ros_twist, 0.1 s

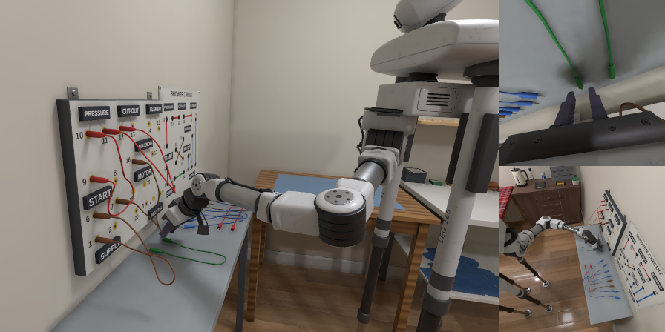R 852 5 838, 56 -28 -78, 45 89 1, 26. Base. Camera 618 771 1247, 0 -97 -24, -100 -1 6

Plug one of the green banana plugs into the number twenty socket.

twist: {linear: {x: -0.003, y: 0.001, z: -0.070}, angular: {x: 0.00, y: 0.00, z: 0.00}}
gripper: {position: 0.026}
cmd_vel: {linear: {x: 0.000, y: 0.000}, angular: {z: 0.00}}
